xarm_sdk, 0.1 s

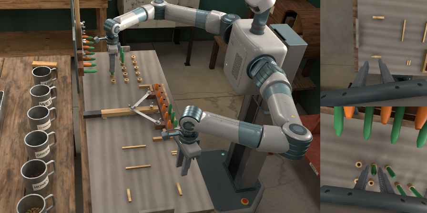R 691 -333 81, 0 0 -100, 0 -100 0, 30. L 517 514 180, 0 -1 -100, 19 -98 1, 34. Base. Camera 861 1321 1204, -21 -74 -64, -97 21 8
right.set_servo_cartesian([691.4, -333.4, 81.4, 180.0, 0.1, -0.2])
right.set_gripper_position(201)
left.set_servo_cartesian([517.0, 513.5, 180.3, 179.6, 0.0, 10.9])
left.set_gripper_position(227)
base.move(0.0, 0.0, 0.0)

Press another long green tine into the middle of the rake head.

right.set_servo_cartesian([691.2, -332.9, 80.9, 179.9, -0.3, -0.2])
right.set_gripper_position(7)
left.set_servo_cartesian([517.1, 513.4, 180.3, 179.6, 0.1, 10.9])
base.move(0.1, 0.1, 0.0)
